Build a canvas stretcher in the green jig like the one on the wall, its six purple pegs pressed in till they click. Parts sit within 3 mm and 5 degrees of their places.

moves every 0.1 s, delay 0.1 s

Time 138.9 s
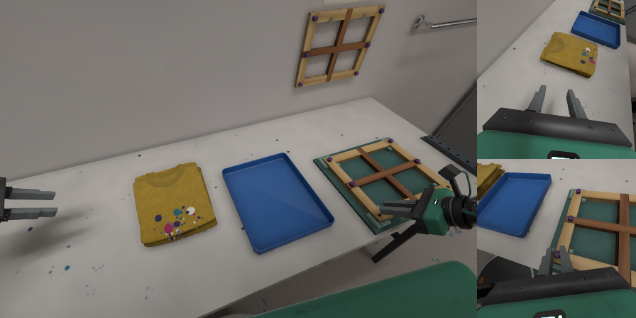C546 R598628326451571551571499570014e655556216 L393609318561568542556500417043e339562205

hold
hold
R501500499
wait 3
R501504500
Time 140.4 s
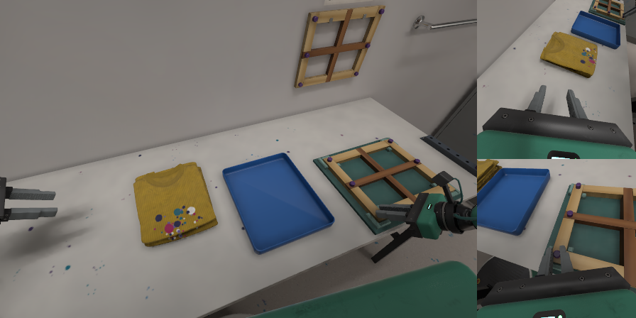C546 R598634327450570552571499570015e656557219 L394609319561568542556500417043e339562206

R501516499e503501509
R501513499e502499508
R502512499e502498508
R502507499
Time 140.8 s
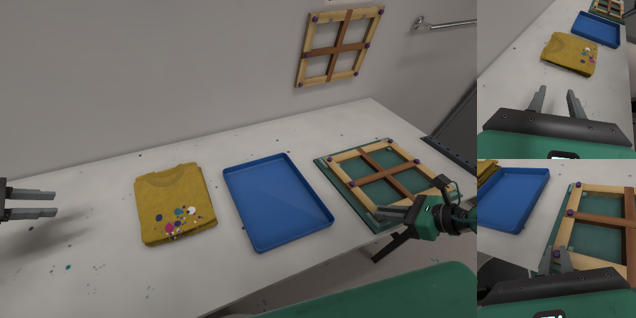C546 R599635327450569552571498570014e656558220 L394609319561568542556500417043e339562206

R502502499
R501501499
R501501499
hold
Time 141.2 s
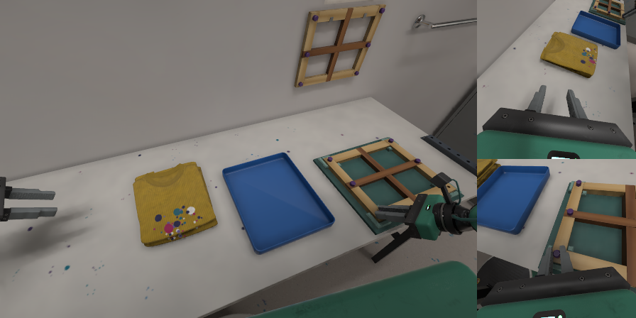C546 R598635326451571551571499570014e656557220 L393608318561568542556500417043e339562205

hold
R501500499500500500511
R501499499
hold
hold
